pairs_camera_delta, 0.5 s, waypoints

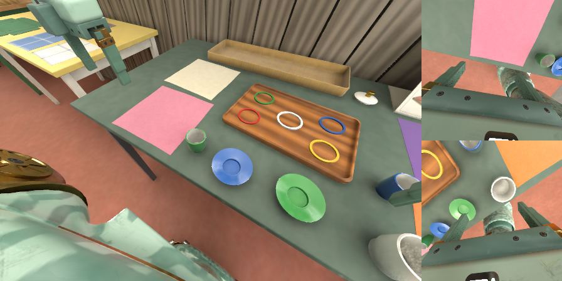R 293 118 159, -1 60 80, 56 67 -49, 110. L -234 -156 313, 0 59 80, 86 41 -31, 110. Base. Head 31 54. Camera 342, 0 -59 -80

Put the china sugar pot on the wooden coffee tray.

R: position x=+36 y=+49 z=+27 rotation rx=-0.4 ry=+3.2 rz=+3.4 | L: position x=+0 y=+0 z=+0 rotation rx=+0.0 ry=-0.1 rz=+0.0
